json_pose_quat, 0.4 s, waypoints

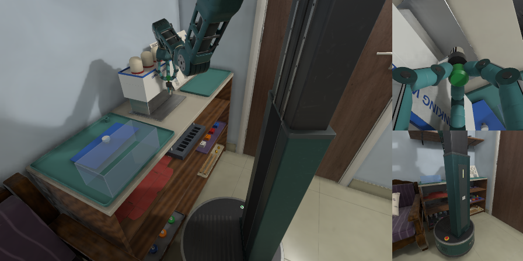R 336 -443 958, 0 0 -100, -14 99 0, 17, tips 0 -16 151, 15 9 152, -15 9 151. Base. Camera 127 516 1362, 6 -79 -61, -100 -6 -2
{"arm": {"position": [0.336, -0.443, 0.958], "rotation": [0.001, -0.069, 0.998, 0.000], "gripper": 0.017, "thumb": [0.000, -0.016, 0.151], "index": [0.015, 0.009, 0.152], "middle": [-0.015, 0.009, 0.151]}, "base": [0.000, 0.000, 0.000]}

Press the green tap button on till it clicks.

{"arm": {"position": [0.336, -0.443, 0.947], "gripper": 0.040, "thumb": [0.000, 0.021, 0.123], "index": [-0.029, -0.016, 0.105], "middle": [0.028, -0.015, 0.108]}}
